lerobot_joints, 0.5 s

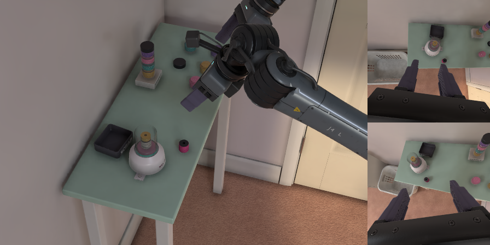R joints 29 14 -26 92 -60 -58 -108, 596 -61 283, 52 31 -80, 38 -92 -11, 83. L joints 20 -1 -2 99 -45 -85 -142, 607 154 313, 54 -9 -84, -17 -99 -1, 42. Torso joints 736. Base. Camera 379 968 1094, 21 -67 -71, -95 -30 1
{"right_j1.pos": 29.5, "right_j2.pos": 14.3, "right_j3.pos": -26.1, "right_j4.pos": 91.8, "right_j5.pos": -60.3, "right_j6.pos": -58.3, "right_j7.pos": -108.1, "right_grip.pos": 89, "left_j1.pos": 20.3, "left_j2.pos": -0.6, "left_j3.pos": -2.4, "left_j4.pos": 98.8, "left_j5.pos": -44.7, "left_j6.pos": -84.6, "left_j7.pos": -141.7, "left_grip.pos": 45, "t1.pos": 735.6, "forward.pos": 0.0, "left.pos": 0.0, "turn_left.pos": 0.0}

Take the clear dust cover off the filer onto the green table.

{"right_j1.pos": 36.4, "right_j2.pos": 7.0, "right_j3.pos": -29.0, "right_j4.pos": 87.6, "right_j5.pos": -66.5, "right_j6.pos": -69.6, "right_j7.pos": -102.6, "right_grip.pos": 85, "left_j1.pos": 20.6, "left_j2.pos": -1.2, "left_j3.pos": -1.5, "left_j4.pos": 98.4, "left_j5.pos": -46.4, "left_j6.pos": -84.7, "left_j7.pos": -143.4, "left_grip.pos": 45, "t1.pos": 735.6, "forward.pos": 0.0, "left.pos": 0.0, "turn_left.pos": 0.0}
